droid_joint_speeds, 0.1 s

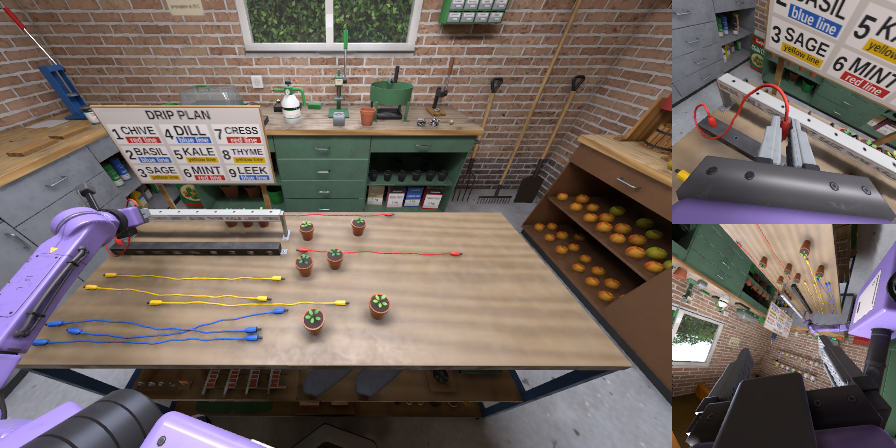R joints 146 82 101 88 96 132 -97, 310 -367 561, 37 78 -51, -89 14 -44, 94. L joints 137 115 57 98 -115 -53 -136, 479 719 179, 74 46 -49, 56 -82 8, 14. Torso joints 703. Base. Head 15 42. Camera 130 21 606, 72 19 -67, 26 -97 0

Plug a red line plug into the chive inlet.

[0.00, -0.01, 0.00, -0.02, -0.01, 0.02, -0.01, 0.00, 0.61, -0.41, -1.09, -0.81, -0.75, 1.19, 0.09, 1.00, -0.003, 0.000, 0.000, 0.00, 0.00, 0.00]
